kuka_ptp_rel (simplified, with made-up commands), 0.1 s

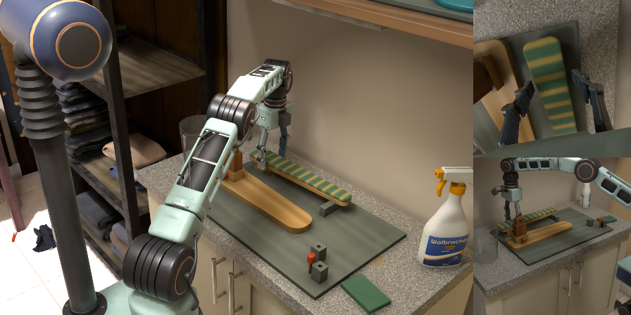R joints -26 58 7 42 -6 81 -63, 621 322 63, -1 1 -100, 100 6 -1, 78. Torso joints 276. Base. Camera -314 -647 865, 54 66 -51, 77 -64 -1

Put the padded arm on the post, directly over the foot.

PTP_REL {A1 0.00, A2 0.02, A3 0.00, A4 0.04, A5 0.00, A6 -0.07, A7 0.00}
